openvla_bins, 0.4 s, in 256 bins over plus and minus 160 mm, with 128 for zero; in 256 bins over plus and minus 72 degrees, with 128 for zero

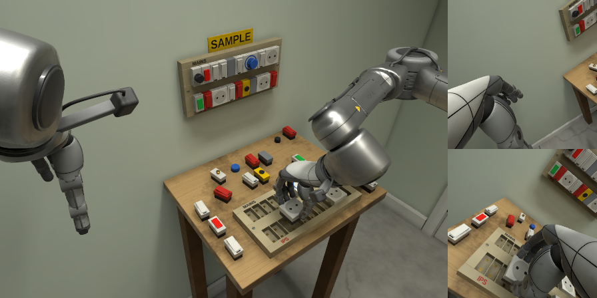R 157 132 692, 2 80 60, -56 -49 67, 40, tips 14 21 134, 25 77 135, 6 78 135, -11 78 131. L -202 59 413, 3 80 60, 56 48 -67, 104, tips 9 10 133, 25 -112 135, 6 -113 135, -11 -113 131. Base. Camera 605, -2 -80 -60

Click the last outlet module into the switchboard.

128 130 129 126 126 130 62 128 128 128 128 128 128 128 128 128 128 128 128 128 128 128 128 128 128 255 128 128 128 128 128 128 128 128 128 128 128 128 128 128 128
